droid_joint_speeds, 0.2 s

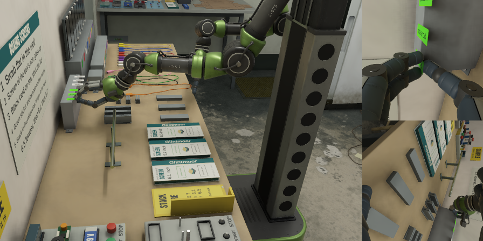R joints -4 -33 126 19 -82 -62, 317 -59 911, 36 81 -47, 20 43 88, 126, tips 0 -75 146, 12 75 146, -12 74 147. L joints -16 17 71 -11 -56 19, 748 89 912, 96 0 -28, -28 0 -96, 0, tips 0 8 146, 12 -8 147, -12 -7 148. Torso joints 692. Base. Camera 590 1213 1463, -15 -85 -50, -99 15 5

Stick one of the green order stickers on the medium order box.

[0.00, 0.00, 0.00, 0.00, 0.00, 0.00, 0.00, 0.000, 0.000, 0.000, 0.000, 0.000, 0.000, 0.000, 0.000, 0.000, 0.00, -0.02, 0.05, 0.00, -0.03, -0.01, 1.00, 0.000, 0.000, 0.000, 0.000, 0.000, 0.000, 0.000, 0.000, 0.000, 0.000, 0.000, 0.000, 0.00]
